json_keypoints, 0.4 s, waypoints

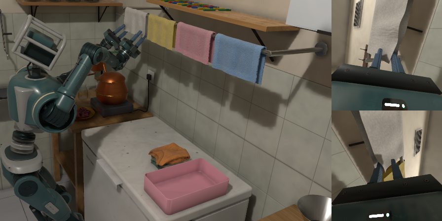R 596 50 576, 70 0 71, -71 1 70, 25. L 597 257 573, 65 -35 68, 72 -1 -69, 26. Base. Camera -292 -1583 927, 51 77 -39, 85 -52 8
{"right": {"points": [511.7, 50.2, 490.2, 612.0, 50.1, 559.8, 579.9, 50.7, 591.5]}, "left": {"points": [519.4, 298.8, 491.5, 613.5, 257.0, 557.2, 580.5, 257.2, 588.8]}, "base": [0.0, 0.0, 0.000]}

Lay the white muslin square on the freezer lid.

{"right": {"points": [510.0, 49.8, 491.3, 606.0, 50.4, 565.1, 582.5, 50.7, 588.3]}, "left": {"points": [517.0, 298.6, 493.1, 606.5, 256.8, 563.2, 582.8, 257.0, 585.9]}}
